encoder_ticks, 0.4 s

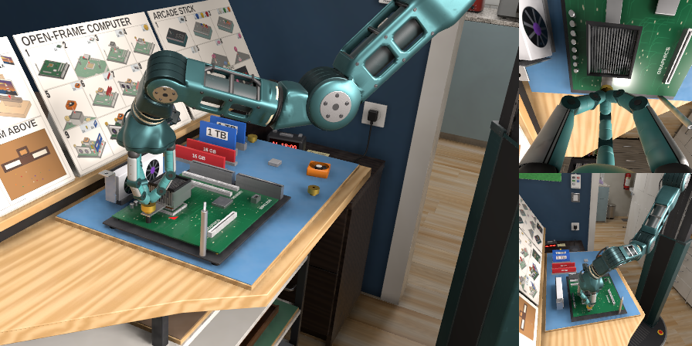R joints -9 35 70 -35 -86 -120, 599 21 90, -1 0 -100, -58 81 1, 0, tips 0 -8 153, 7 4 153, -7 4 153. Torso joints 751. Base. Camera 478 946 563, -8 -91 -41, -100 5 7
1944,2445,2839,1650,1075,687,0,0,-8,153,7,4,153,-7,4,153,751,0,0,2048

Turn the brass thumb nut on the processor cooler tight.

2005,2367,2965,1953,1256,147,0,0,-4,150,1,0,150,-1,0,150,751,0,0,2048
